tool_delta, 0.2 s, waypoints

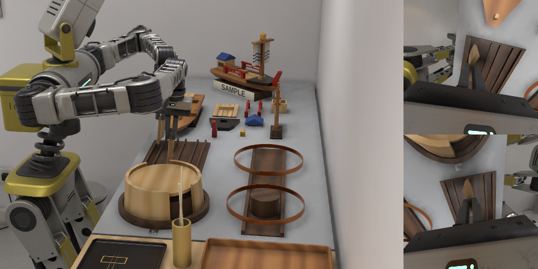R -98 680 1699, -9 100 1, -99 -9 7, 9. L -142 691 1900, -9 100 1, 98 9 -16, 9. Base. Camera 811, 0 37 93, 100 1 0

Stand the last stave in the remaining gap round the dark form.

R531497452500502476491 L477500463500501510491 B500500500
